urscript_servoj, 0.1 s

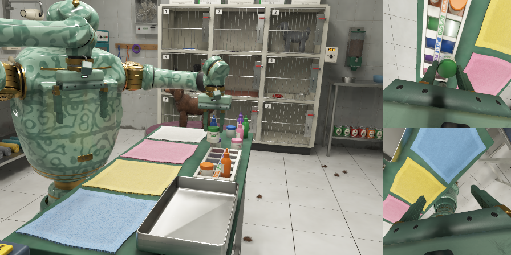R joints 133 35 -100 108 -99 110 -144, 453 -131 236, 0 0 -100, 0 -100 0, 110. L joints 91 62 -66 107 137 -132 37, 488 335 140, 0 -1 -100, -81 -58 0, 43. Torso joints 239. Base. Camera 1302 -501 430, -72 65 -24, 66 75 3
servoj([2.3177, 0.6025, -1.7414, 1.8795, -1.7345, 1.9179, -2.5213]) # right
rq_move(0) # right
servoj([1.5909, 1.0886, -1.1549, 1.8653, 2.3934, -2.2978, 0.6433]) # left
rq_move(155) # left
set_torso([0.239])
set_base([0.000, 0.000, 0.0000])

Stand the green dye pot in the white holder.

servoj([1.5727, 0.9487, -1.1688, 1.7712, 2.3072, -2.2668, 0.6534]) # left
rq_move(164) # left
set_base([0.000, 0.000, -0.0004])
